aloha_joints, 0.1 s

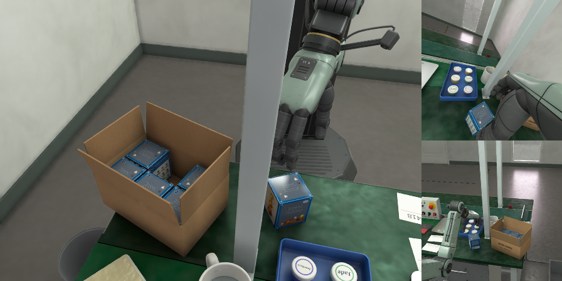R joints 15 44 94 -9 -101 25, 756 -179 184, 10 13 -99, 75 -66 0, 89, tips 19 2 149, 27 110 150, 5 111 150, -16 112 145. Torso joints 479. Camera 1235 -317 606, -75 -6 -66, -7 100 -1
[0.253, 0.769, 1.648, -0.154, -1.770, 0.436, 0.77, 0.019, 0.002, 0.149, 0.027, 0.110, 0.150, 0.005, 0.111, 0.150, -0.016, 0.112, 0.145, 0.479]

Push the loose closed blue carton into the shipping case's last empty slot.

[0.232, 0.767, 1.601, -0.230, -1.729, 0.577, 0.78, 0.020, 0.002, 0.149, 0.027, 0.110, 0.150, 0.005, 0.111, 0.150, -0.016, 0.111, 0.145, 0.479]
